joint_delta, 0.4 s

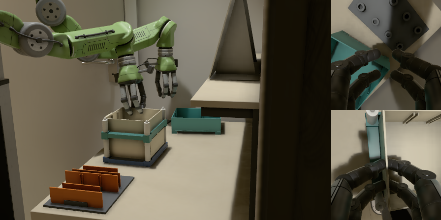R joints -55 1 50 44 122 119 -74, 407 133 129, 22 -20 -95, -10 -98 18, 0, tips 18 -6 146, 18 7 146, -18 6 146, -18 -6 146. L joints 30 2 25 80 128 138 44, 443 410 128, 0 0 -100, -60 80 0, 15, tips 19 16 147, 18 -15 146, -18 -15 146, -18 15 146. Torso joints 816. Base. Camera 794 -1053 447, -23 94 -25, 97 23 -2

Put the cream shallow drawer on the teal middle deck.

R504518488486500494500500t500512494i500479488m500480489r500518491 L500501500499500500500501t500500500i500500500m500500500r500500500 B500500500
